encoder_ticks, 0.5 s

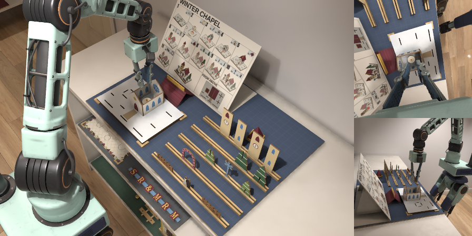R joints -42 34 -19 95 13 53 108, 490 239 990, -1 -1 -100, -100 0 1, 22. Torso joints 399. Base. Camera -45 -543 1914, 42 48 -77, 75 -66 0
1574,2437,1830,3129,2194,2657,3275,22,399,0,0,2048

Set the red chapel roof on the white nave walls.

1685,2612,1844,2868,2220,2744,3215,22,399,0,0,2048
